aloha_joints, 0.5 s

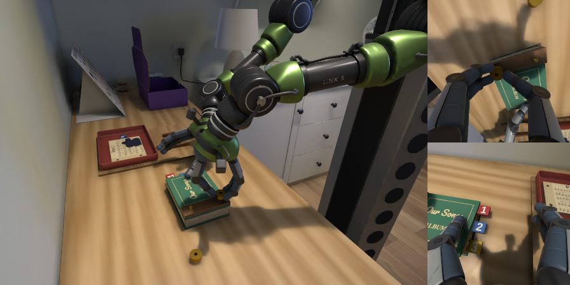R joints -20 9 47 81 -45 -1, 547 41 52, 75 36 -56, 48 -87 9, 120, tips 0 -70 145, 12 68 147, -12 68 147. L joints -1 -7 86 6 -43 169, 456 207 66, -7 2 -100, 99 -16 -7, 13, tips 0 15 144, 12 -17 146, -12 -15 146. Torso joints 830. Base. Camera 543 636 423, -15 -87 -47, -99 16 2
[-0.019, -0.119, 1.499, 0.112, -0.759, 2.943, 0.11, 0.000, 0.015, 0.144, 0.012, -0.017, 0.146, -0.012, -0.015, 0.146, -0.346, 0.152, 0.824, 1.412, -0.778, -0.015, 0.95, 0.000, -0.070, 0.145, 0.012, 0.068, 0.147, -0.012, 0.068, 0.147, 0.830, 0.000, 0.000, 0.000]

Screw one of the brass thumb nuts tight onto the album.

[-0.018, -0.116, 1.490, 0.114, -0.755, 2.941, 0.00, 0.000, 0.002, 0.139, 0.012, -0.003, 0.141, -0.012, -0.004, 0.142, -0.363, 0.157, 0.803, 1.388, -0.733, -0.017, 0.83, 0.000, -0.065, 0.146, 0.012, 0.068, 0.146, -0.012, 0.068, 0.146, 0.829, 0.000, 0.000, 0.000]
